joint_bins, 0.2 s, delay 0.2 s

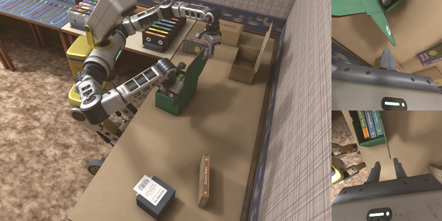R joints 128 56 -105 102 -56 85 -23, 420 -198 252, 7 33 -94, 94 -33 -4, 37. L joints 114 23 -98 58 -78 97 -119, 578 180 245, 14 2 -99, -45 89 -5, 0. Torso joints 296. Base. Camera 512 -953 1009, -9 65 -75, 98 19 4

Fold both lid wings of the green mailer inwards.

128 128 128 127 128 128 127 85 128 127 128 126 128 128 128 0 128 128 128 128
